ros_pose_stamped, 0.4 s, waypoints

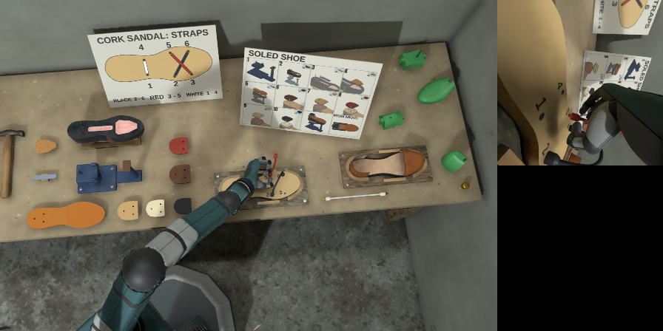R 118 -666 54, -47 -62 -62, 80 -60 1, 11, tips 17 29 106, 17 65 108, 7 44 75. Base. Camera -115 -347 1482, 21 -19 -96, -67 -75 0
pose: {position: {x: 0.1177, y: -0.6657, z: 0.0537}, orientation: {x: 0.808, y: 0.400, z: -0.387, w: 0.195}}
gripper: {position: 0.0106}
thumb: {thumb_x: 0.0173, thumb_y: 0.0290, thumb_z: 0.1063}
index: {index_x: 0.0175, index_y: 0.0650, index_z: 0.1077}
middle: {middle_x: 0.0066, middle_y: 0.0440, middle_z: 0.0749}
base: {forward: 0.0000, left: 0.0000, turn_left: 0.000}

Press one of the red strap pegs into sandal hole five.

pose: {position: {x: 0.1184, y: -0.6673, z: 0.0526}, orientation: {x: 0.808, y: 0.399, z: -0.388, w: 0.195}}
gripper: {position: 0.0021}
thumb: {thumb_x: 0.0173, thumb_y: 0.0331, thumb_z: 0.1062}
index: {index_x: 0.0179, index_y: 0.0565, index_z: 0.1079}
middle: {middle_x: 0.0066, middle_y: 0.0438, middle_z: 0.0740}
